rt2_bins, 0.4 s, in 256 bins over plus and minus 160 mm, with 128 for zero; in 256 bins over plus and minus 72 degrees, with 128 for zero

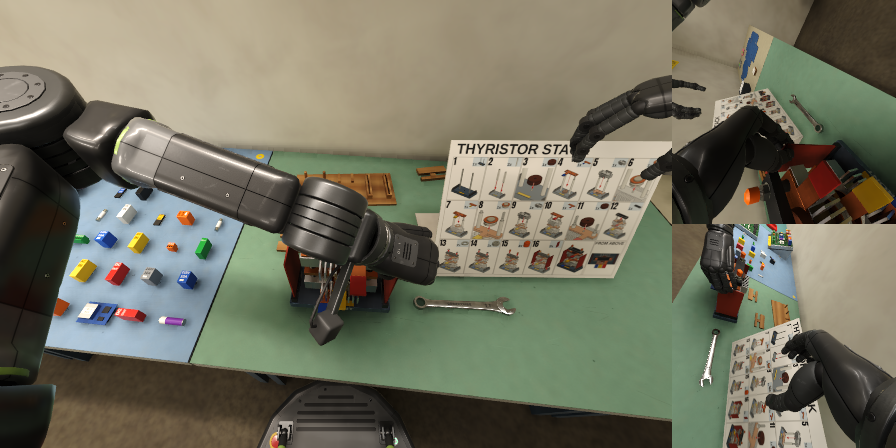R 407 -401 318, 0 0 -100, 50 87 0, 70, tips 15 4 124, 21 89 125, 4 89 126, -12 89 122, -27 91 108. L 312 -106 172, 41 -8 -91, 21 98 1, 0, tips 16 -38 124, 22 -52 126, 4 -51 124, -12 -48 122, -27 -49 109. Base. Head 0 48. Camera 104 -3 561, 62 0 -79, 0 -100 0

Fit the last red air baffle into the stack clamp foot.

0 128 128 128 128 128 128 70 128 128 128 128 128 128 128 128 128 128 128 128 128 128 128 129 128 127 128 129 128 255 128 128 128 128 128 128 128 128 128 128 128 128 128 128 128 128 128 128 128 128
